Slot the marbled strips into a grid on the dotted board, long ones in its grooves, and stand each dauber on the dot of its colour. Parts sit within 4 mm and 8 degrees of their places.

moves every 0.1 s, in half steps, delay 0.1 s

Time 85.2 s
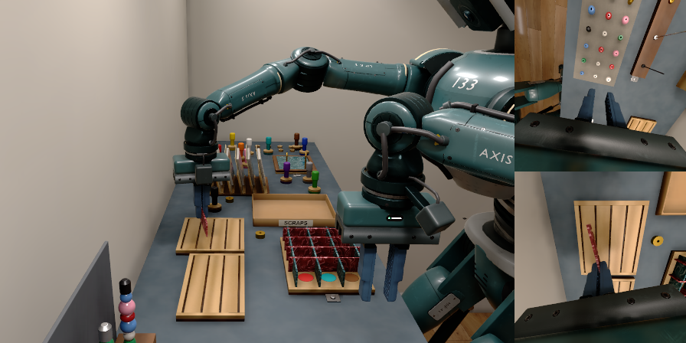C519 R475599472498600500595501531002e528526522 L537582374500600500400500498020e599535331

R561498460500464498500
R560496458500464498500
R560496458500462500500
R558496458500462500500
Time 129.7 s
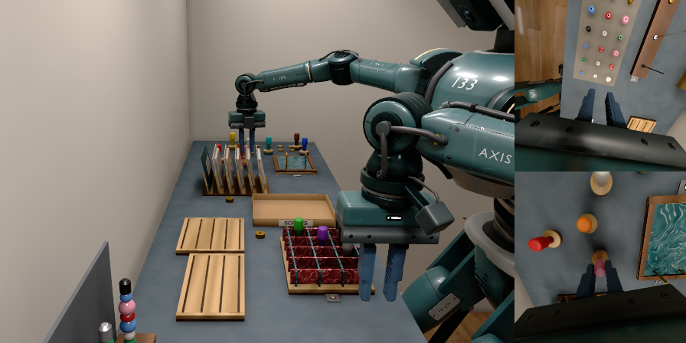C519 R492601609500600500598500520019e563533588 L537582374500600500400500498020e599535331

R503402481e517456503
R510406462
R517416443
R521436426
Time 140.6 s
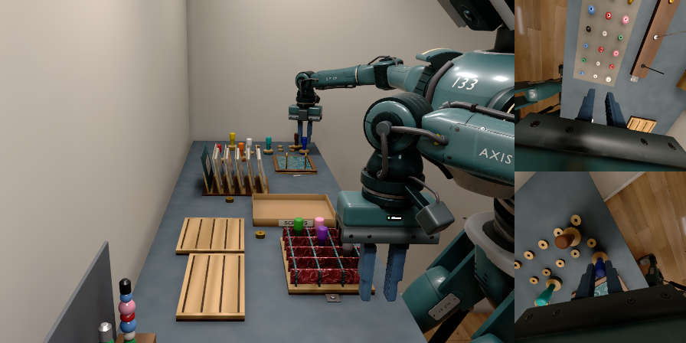C519 R543603649500600500595500469019e599538600 L537582374500600500400500498020e599535331

R497418458
R497444428
R495474404
R495490393e538526496
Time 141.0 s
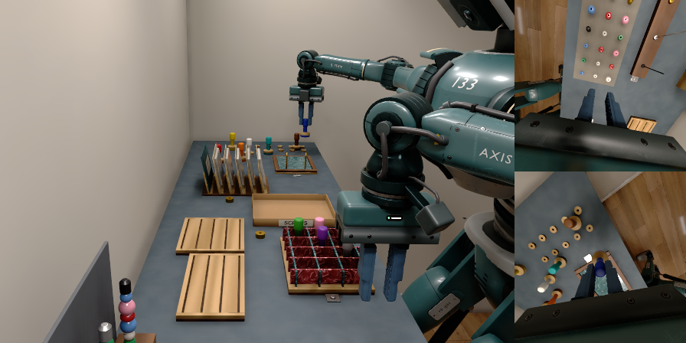C519 R542587639500600500595500469019e606540600 L537582374500600500400500498020e599535331

R495496389e528522498
R493498390e522516497
R495498387e514510498
R495496387498502500500e508504499
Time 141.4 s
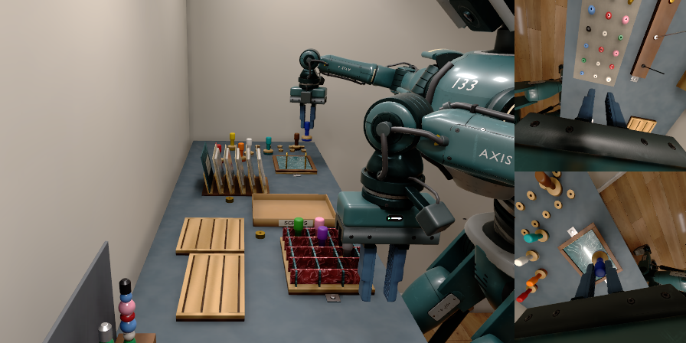C519 R541585616500600501595500469019e613545600 L537582374500600500400500498020e599535331

R495498387
R493498388498500500500
R493498388
R495498387
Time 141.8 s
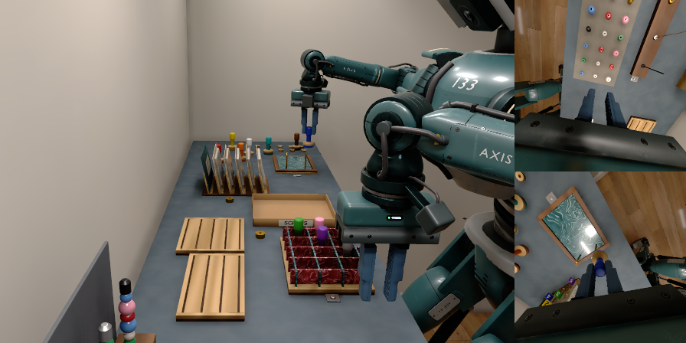C519 R540584593500600501595501468019e613545600 L537582374500600500400500498020e599535331

R495498387
R495498387
R495496387
R495496387
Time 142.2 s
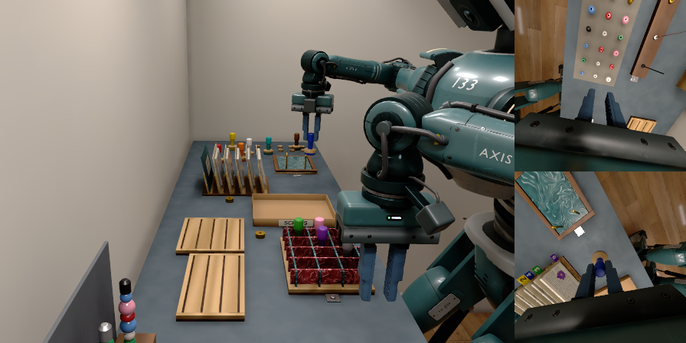C519 R539583569500600501595500468019e606540600 L537582374500600500400500498020e599535331

R493496388e423458490
R493498388498498500500e417450485
R494496386e409444476
R496496387
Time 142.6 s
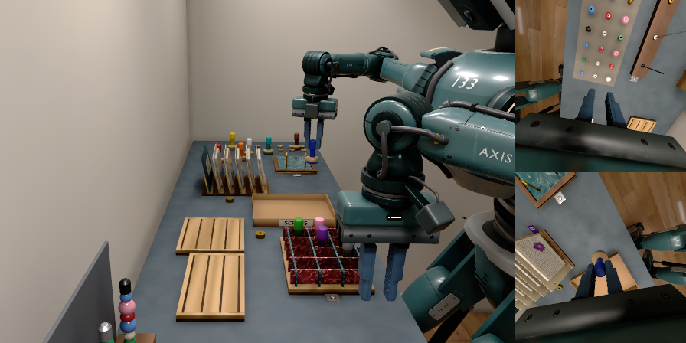C519 R538582545500600501595500468019e590531599 L537582374500600500400500498020e599535331

R495496387
R495496387
R495496387e402452430
R495496387e406454420
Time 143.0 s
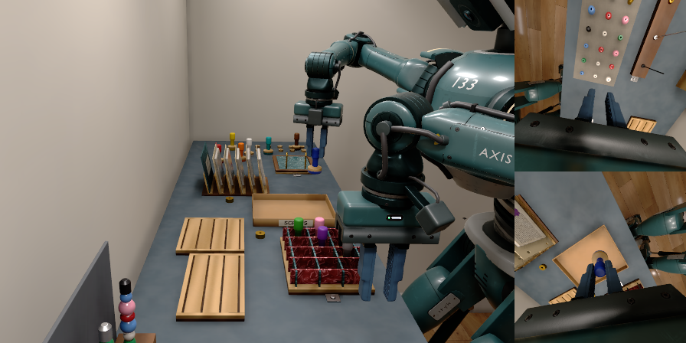C519 R537581521500600501595500469019e568520589 L537582374500600500400500498020e599535331

R494496386e411464411
R494498386e420470403
R495498387e432472399
R495496387
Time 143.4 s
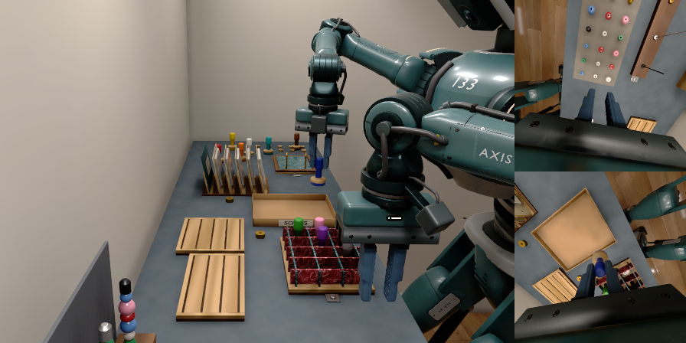C519 R536580497500600501595500469019e549511569 L537582374500600500400500498020e599535331

R495494387
R495496389498500500500
R495498389
R495502389
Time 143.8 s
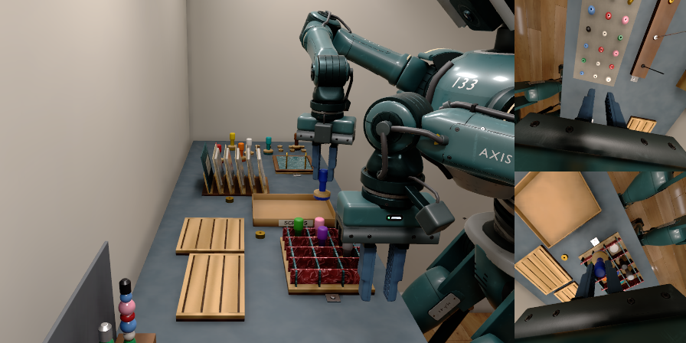C519 R535579470501600501595500469019e535508540 L537582374500600500400500498020e599535331

R496514395498500500500e482506398
R497542417e485518417
R497564444
R498562472
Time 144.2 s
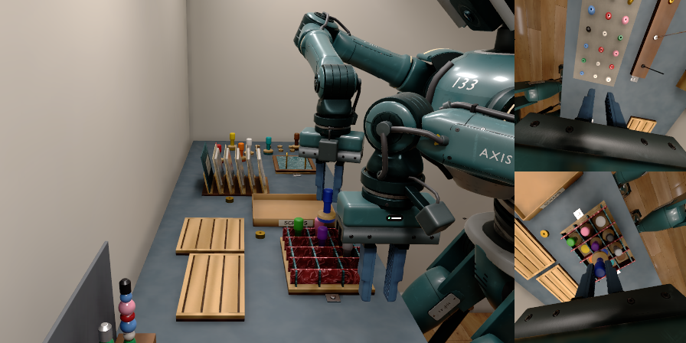C519 R534583451501600500595500468019e533510524 L537582374500600500400500498020e599535331

R498546490
R500522498
R500506502
hold
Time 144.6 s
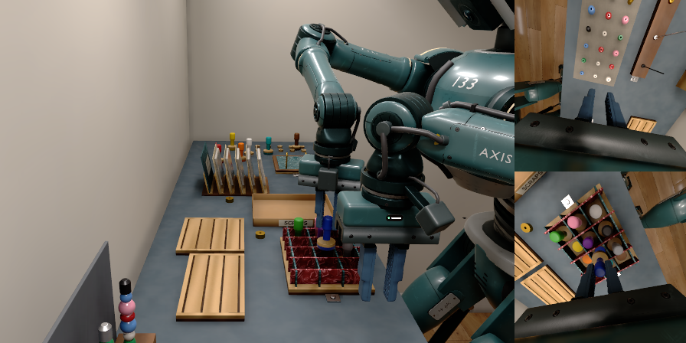C519 R534592448500600500595500468019e531515519 L537582374500600500400500498020e599535331

hold
R498510500
R500520498502500500500
R500530498
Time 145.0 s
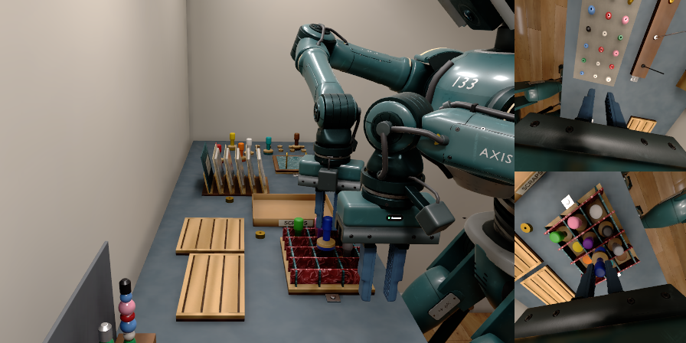C519 R533594448500600500595500468019e531517519 L537582374500600500400500498020e599535331

R500536500
R500532500
R502526500
R500520500
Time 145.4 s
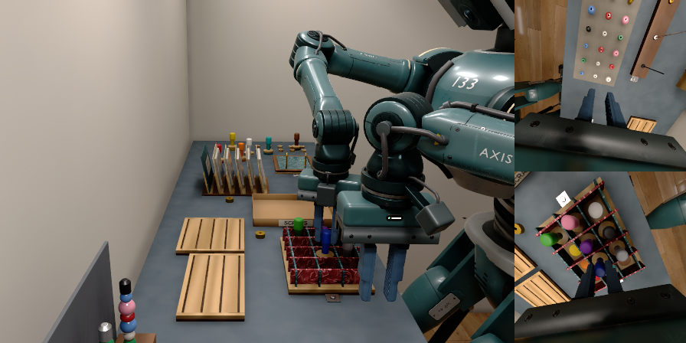C519 R533600448501600501595500468019e530520518 L537582374500600500400500498020e599535331

R500512500
R500506500
hold
hold
R500504500500500500513
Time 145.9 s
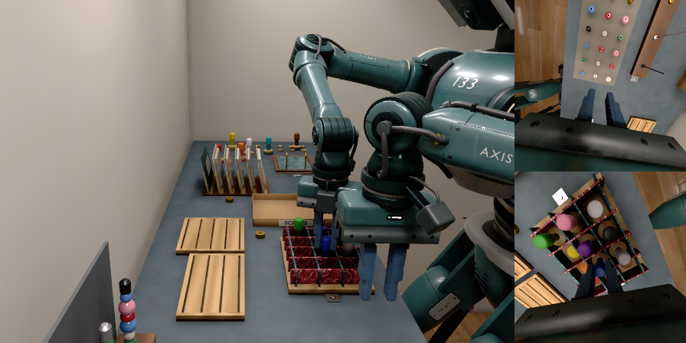C519 R533603448500600500595500468019e530521517 L537582374500600500400500498020e599535331

hold
hold
hold
hold
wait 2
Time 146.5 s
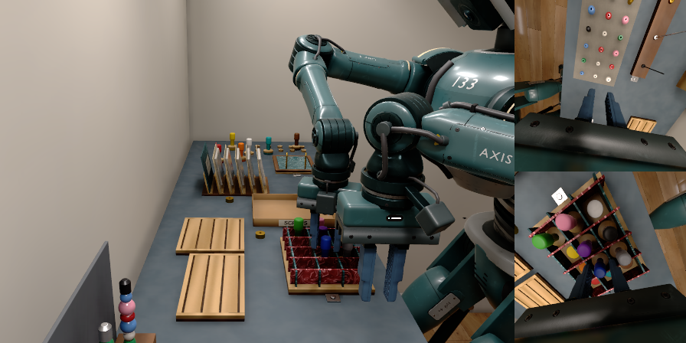C519 R533603448500600500595500468032e529521517 L537582374500600500400500498020e599535331

hold
R500464502
R500434512
R500444549502498500500
R501474587506498499500
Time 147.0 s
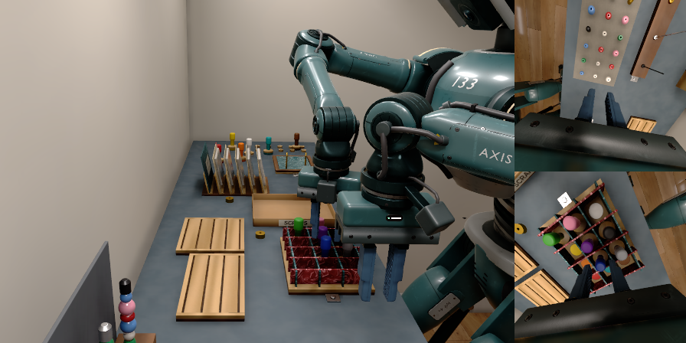C519 R534596449500600500595500468032e530517519 L537582374500600500400500498020e599535331

R501492607506498499500e514480591
R501498611506498499500e519484596
R501500609506498497500e523494596
R501502611506498497500e531496596
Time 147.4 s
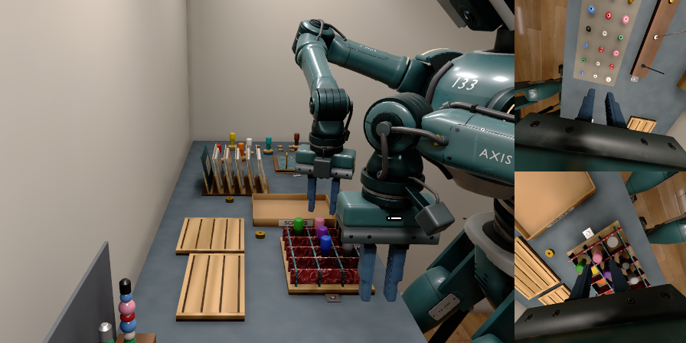C519 R534593473501600504595501470032e535513544 L537582374500600500400500498020e599535331

R501504611506496499500e539496595
R501502609506496499500
R501500609506498499500
R503500611506498499500
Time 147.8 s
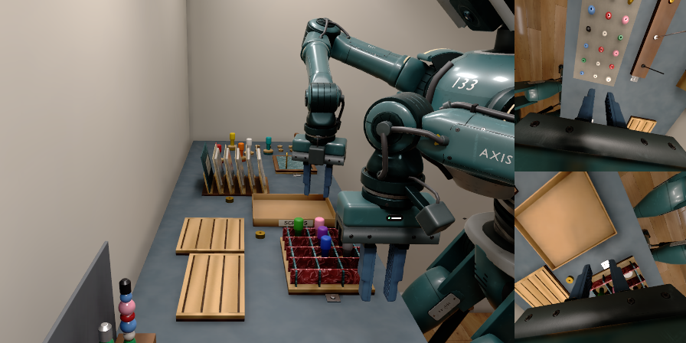C519 R534593493501600507596501472032e541513559 L537582374500600500400500498020e599535331

R503502611506498499500
R501502611508498499500e574512582
R501502609508498499500e576516571
R501500609506498499500e584536572
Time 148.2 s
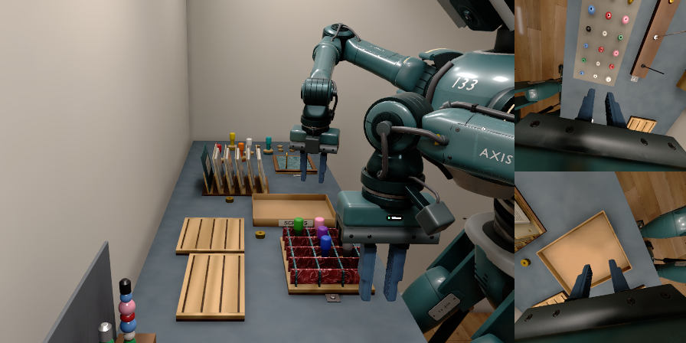C519 R535593521502599511597501474032e561517583 L537582374500600500400500498020e599535331

R501500611506498497500e589548567
R501502611506498497500e590546555
R501502611506498499500e590548545
R501500611508498499500e587552537
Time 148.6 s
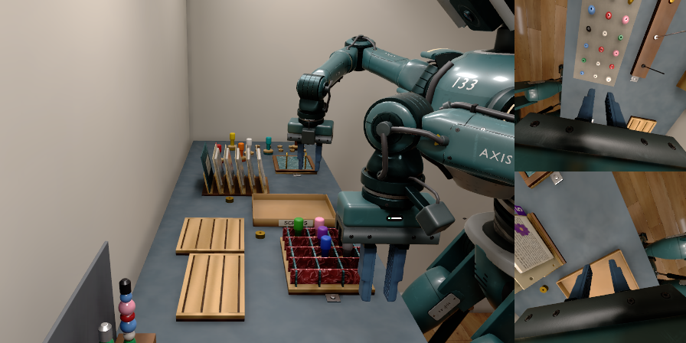C519 R535594541503599514597501476032e576525594 L537582374500600500400500498020e599535331

R502500613508498499500e579546524
R499500611508498499500
R499500611506498499500
R501500611506498499500
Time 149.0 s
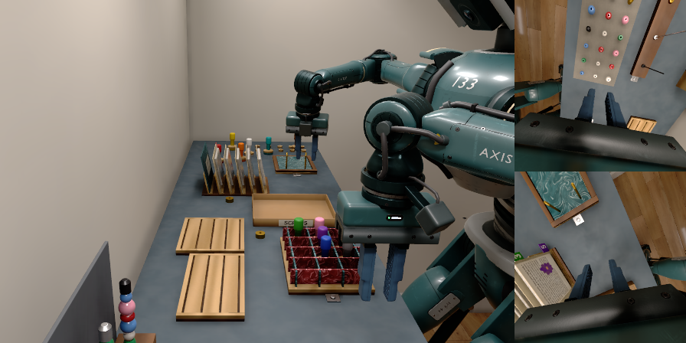C519 R535594568503598519597501478032e598537600 L537582374500600500400500498020e599535331

R501500611506498499500
R501500609506496499500
R501500609506496497500
R501502611506498497500e520516497
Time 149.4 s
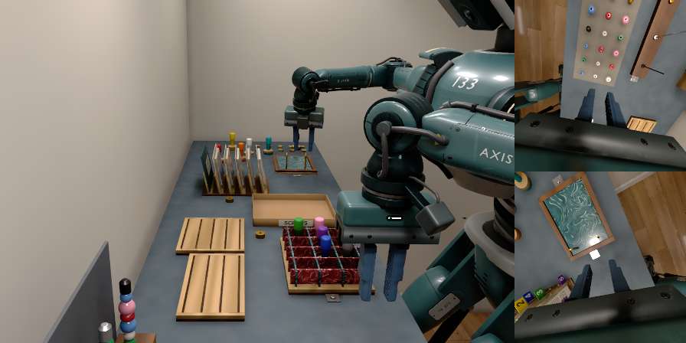C519 R536594589503598521598501480032e606540600 L537582374500600500400500498020e599535331

R499500611506498499500
R499500609506498499500
R501500609508498499500
R501500609508498499500
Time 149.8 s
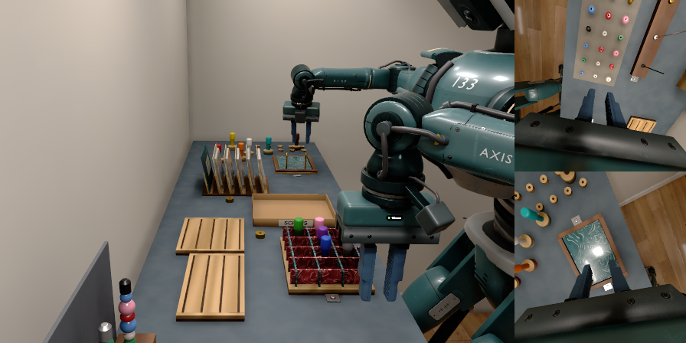C519 R536594613504597525598500481032e609542600 L537582374500600500400500498020e599535331

R499500609506498499500
R499500609506496499500
R497498610
R497498608506498499500
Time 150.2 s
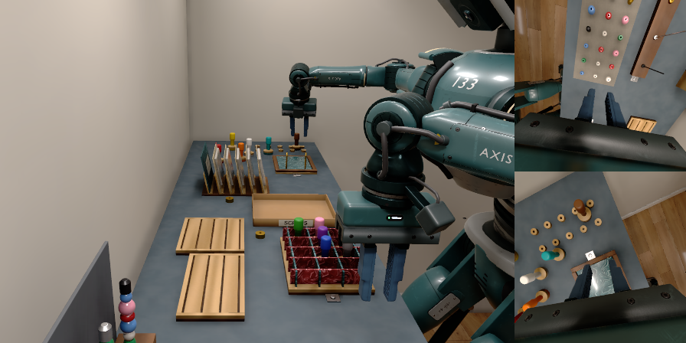C519 R537595637505596529599500483032e606540600 L537582374500600500400500498020e599535331

R498500606506498499500
R497504600506496499500
R496512578
R496516549504498501500
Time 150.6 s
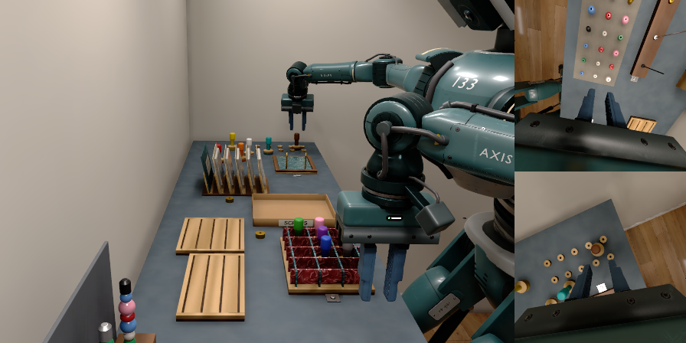C519 R537595660506595532599499485032e596537600 L537582374500600500400500498020e599535331

R496512523
hold
R496500501
hold
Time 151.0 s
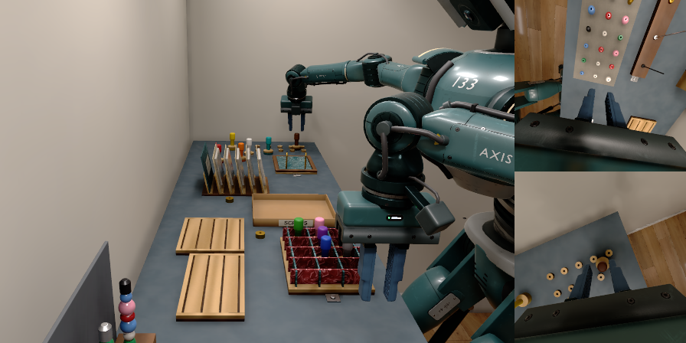C519 R537598667505594533599500485032e590536599 L537582374500600500400500498020e599535331

hold
hold
hold
R500516500
R502534500
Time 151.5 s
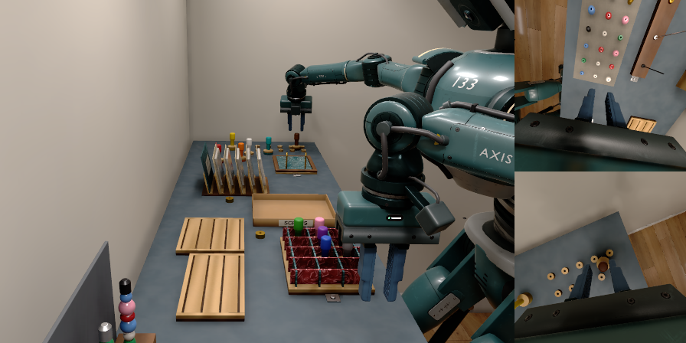C519 R537599667505594533599500485032e589536599 L537582374500600500400500498020e599535331

R504540499
R504532499
R502518500
hold
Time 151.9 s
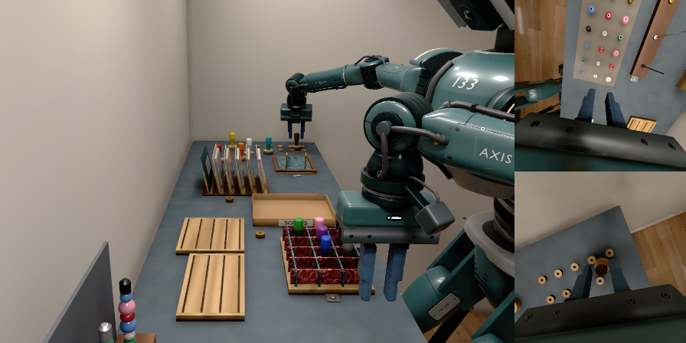C519 R537606666505594533599500485032e589538599 L537582374500600500400500498020e599535331

hold
R502500500500500500482
hold
R500500500
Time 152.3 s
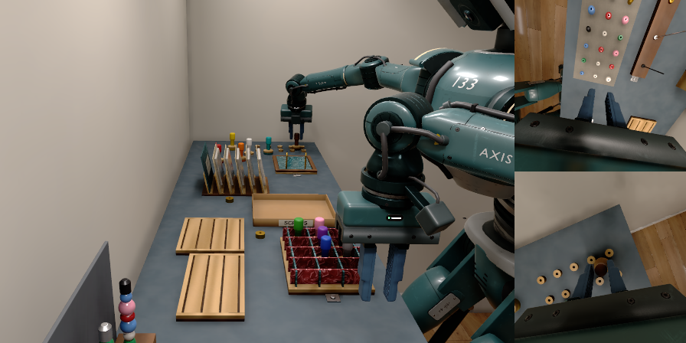C519 R538606666505594533599500485021e589538599 L537582374500600500400500498020e599535331

hold
hold
R500500500500500500493
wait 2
R500464500502500500504
R499428496500502500500
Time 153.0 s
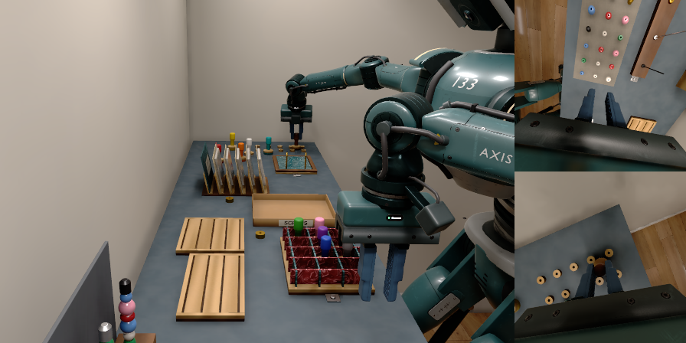C519 R538606666505594533599500485019e589538599 L537582374500600500400500498020e599535331

R499412478498504502500
R501418455498508500500
R503444427498514500500
R503474402498518500500
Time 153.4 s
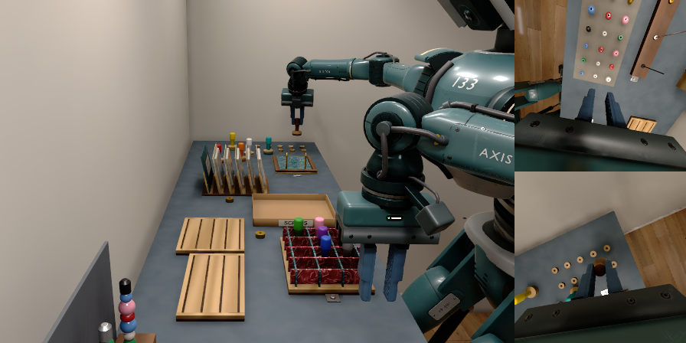C519 R538589662505594533598500482019e596536600 L537582374500600500400500498020e599535331

R503492390498520502500
R503498388496520503500e532518499
R504498386496520501500e522516499
R504498386496520501500e514510498
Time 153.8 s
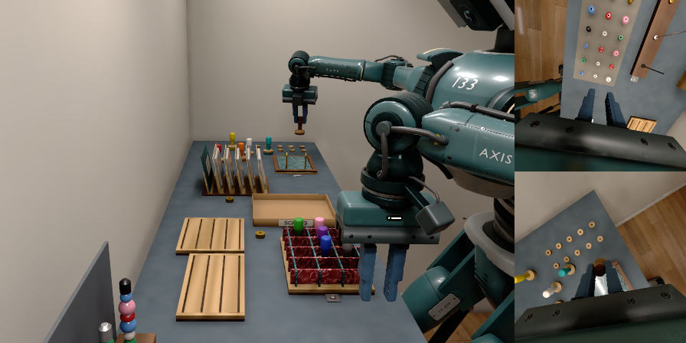C519 R538585639508595531595502469019e605540600 L537582374500600500400500498020e599535331

R504498384496520501500e506506499
R504498386494520501500
R502500386496520501500
R502498384496520501500
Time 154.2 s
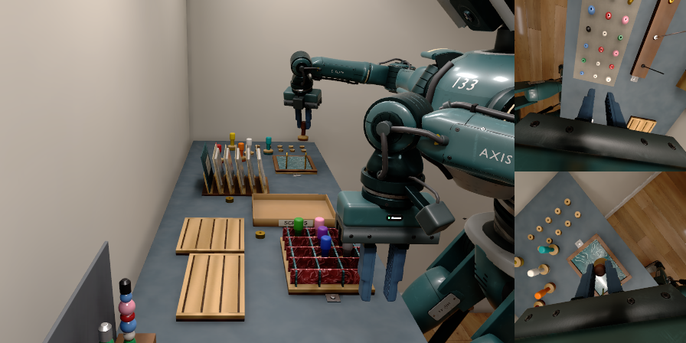C519 R539584612512596527589502454019e607541600 L537582374500600500400500498020e599535331

R504498384496520501500
R504498386496520499500
R504500386496520499500
R502498384498520500500
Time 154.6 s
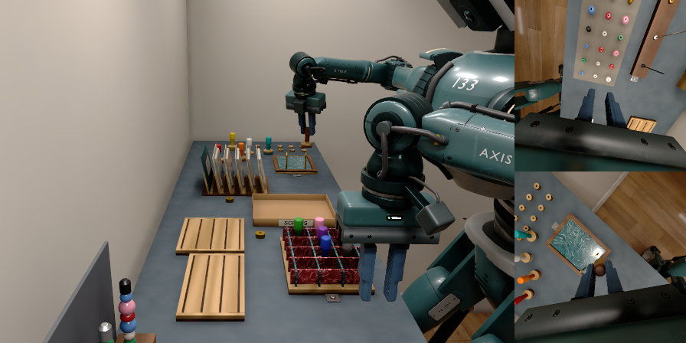C519 R540583591515596524582502443019e603539600 L537582374500600500400500498020e599535331

R504498384498520500500
R504498384496520499500e440464489
R504498384496520499500e433458484
R504498384498520498500e424458478
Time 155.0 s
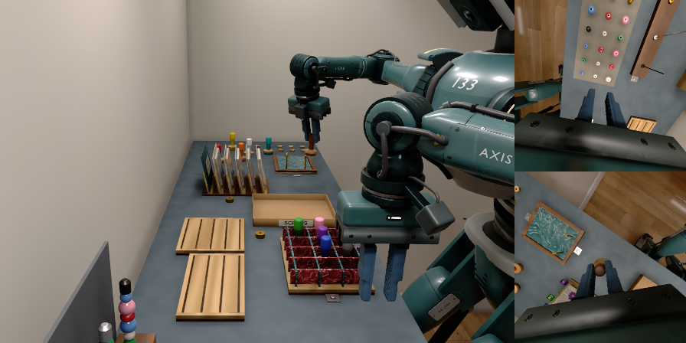C519 R541582564518596520572501430019e588531598 L537582374500600500400500498020e599535331

R504498386498520498500e420462470
R504498384498520498500e415462463
R506498384498520498500e414462455
R506498384498522498500e414462445
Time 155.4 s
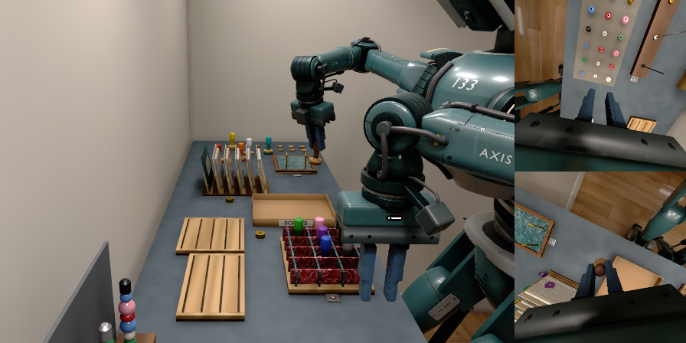C519 R541582543521596517562501422019e575524593 L537582374500600500400500498020e599535331

R504498384498522498500e415466436
R504496384497520496500e418470430
R506498384497520496500e423474423
R506498384498520498500e428478416
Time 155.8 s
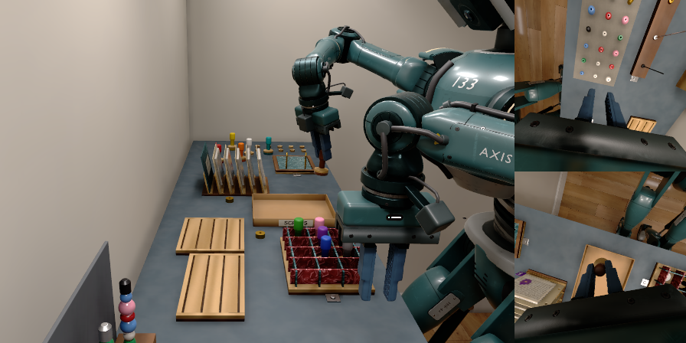C519 R542580518524596514550500413019e557517580 L537582374500600500400500498020e599535331

R506498384498520498500e435482411
R506498384499522496500e441484406
R506498384499522496500
R504496384499520496500
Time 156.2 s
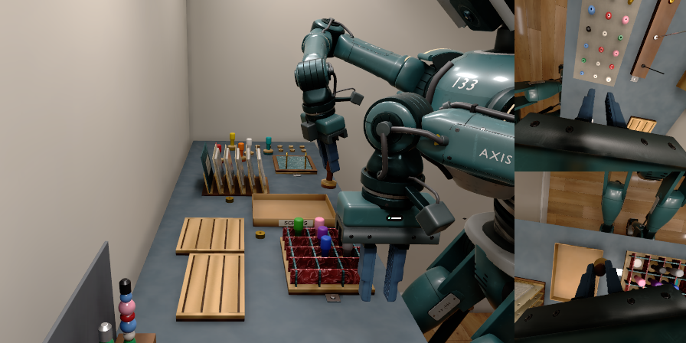C519 R543580491528596510534499406019e540511555 L537582374500600500400500498020e599535331

R504496386499520496500
R506496384499520496500
R506498386499520496500
R505498388499520496500
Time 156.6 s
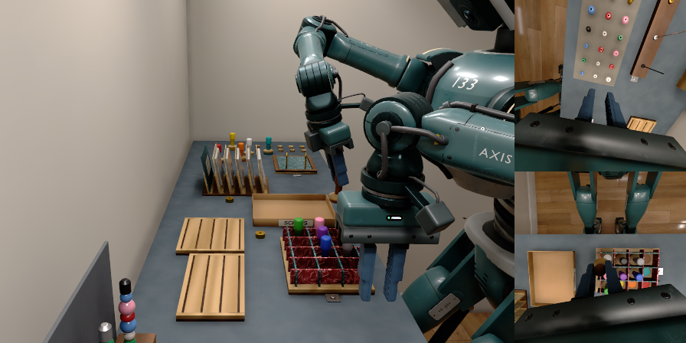C519 R544579470531595506522499403019e534511539 L537582374500600500400500498020e599535331

R505504388501520496500
R506516394502518498500
R505542414500514498500e499520419
R503564441500512498500e497534442
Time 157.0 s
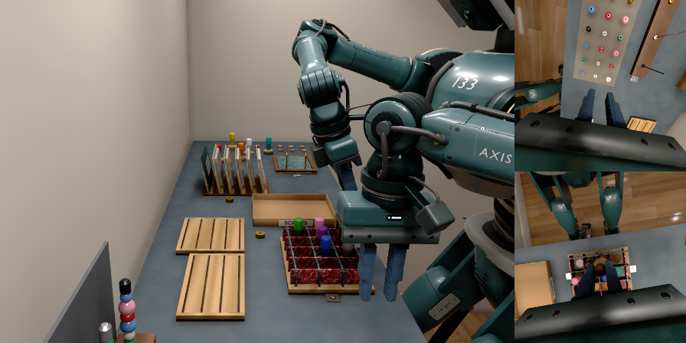C519 R545580446534594503508500400019e532513517 L537582374500600500400500498020e599535331

R501562469e495536468
R500546490e496524488
R500524498
hold
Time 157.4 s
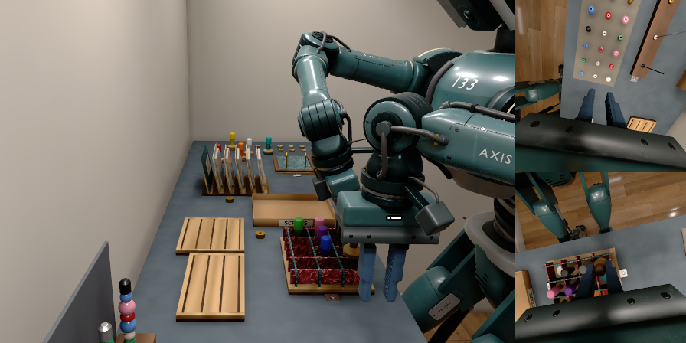C519 R545592437535594501503500400019e531520509 L537582374500600500400500498020e599535331

hold
hold
R500508500
R500518500500500498500
R502528500
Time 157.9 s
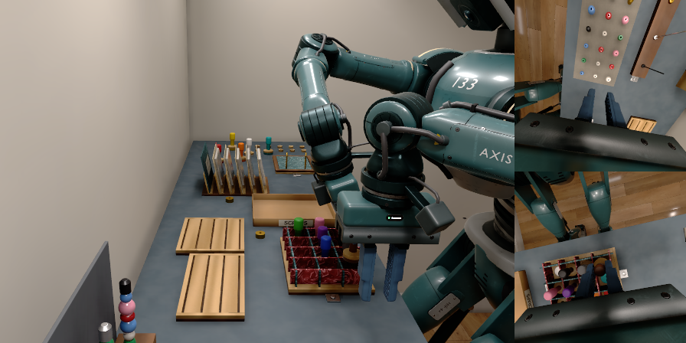C519 R545594437535594501503500400019e531521508 L537582374500600500400500498020e599535331

R502534500
R500534500
R500526500
R500518500
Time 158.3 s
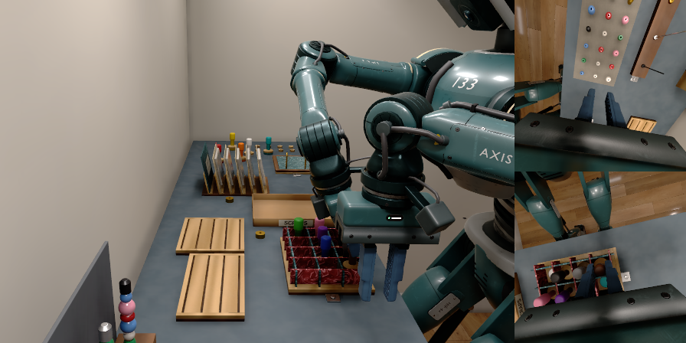C519 R545600437536593501503500400019e530525508 L537582374500600500400500498020e599535331

R500512500
R500506500
hold
hold
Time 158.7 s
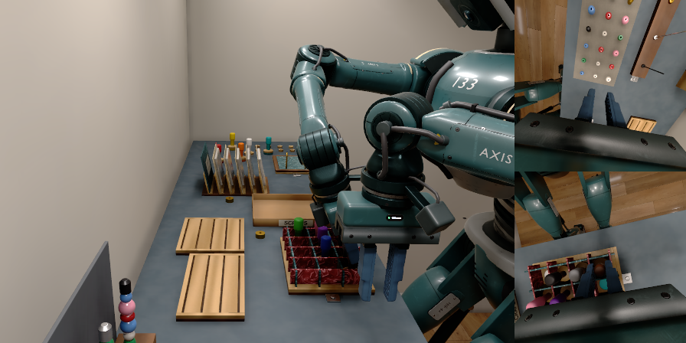C519 R545603437536593501503500400019e530526507 L537582374500600500400500498020e599535331

R500502500500500500513
hold
hold
hold
hold
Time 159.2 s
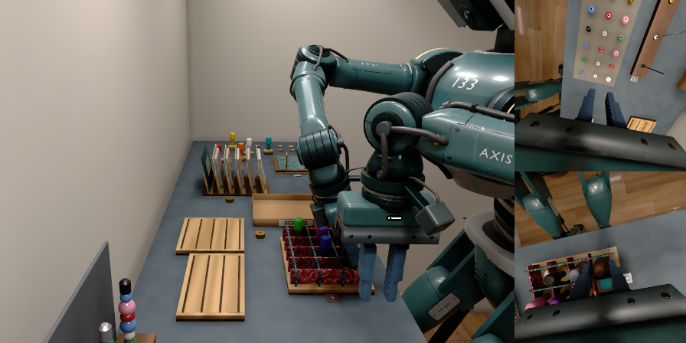C519 R545603437536593501503500400032e530526507 L537582374500600500400500498020e599535331

hold
R500470500
R500440500
R500434502
R500446500
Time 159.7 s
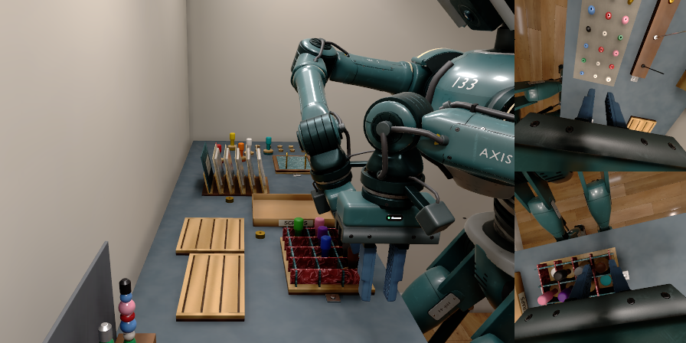C519 R545595437536593501503500400032e530523508 L537582374500600500400500498020e599535331

R498470500
R498490500
hold
hold
R502500500
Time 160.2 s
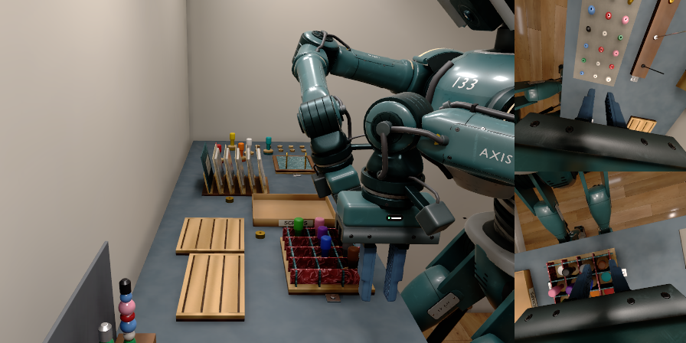C519 R545589438536593501503500400032e531519509 L537582374500600500400500498020e599535331

B500496506
B499489517
B499481529
B499475538
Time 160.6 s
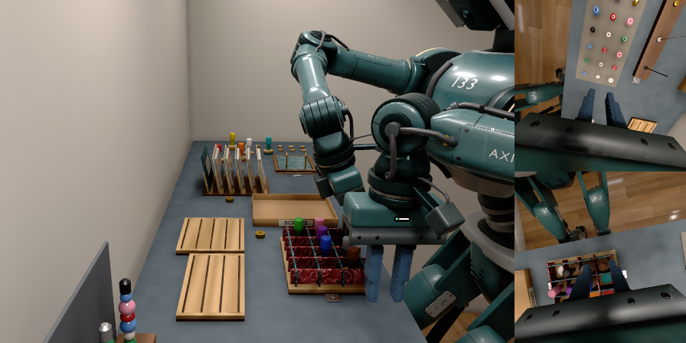C519 R546589438536593502506500400032e530519509 L540582374500600500400500495020e602535333

B499470545
B499468549
B499468549
B499470545
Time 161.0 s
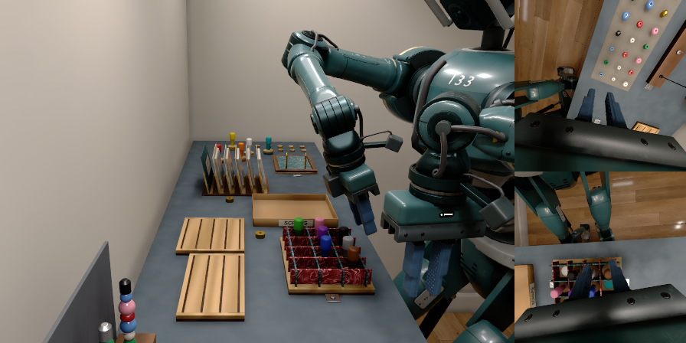C519 R551589442535593508522500402032e524519510 L555582378500600500402499480020e624535347

B499475539
B499481530
B499488519
hold
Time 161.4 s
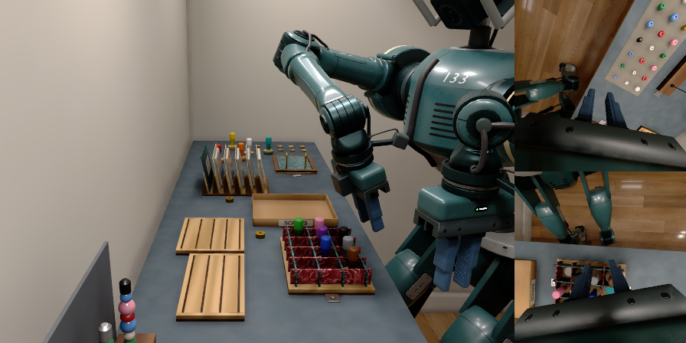C519 R554589445534593511531500405032e521519509 L564582381499600500404499471020e634535356

hold
hold
hold
hold
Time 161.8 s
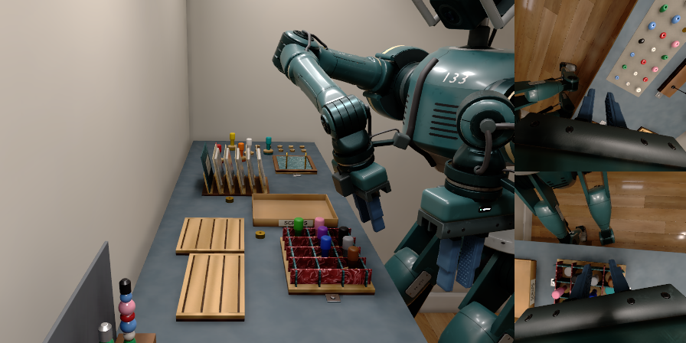C519 R554589444534593511531500405032e520519509 L564582381500600500404500470020e635535357

R485498531498496500500
R467496564496490503500
R457496588494488503500
R454496594493486505500
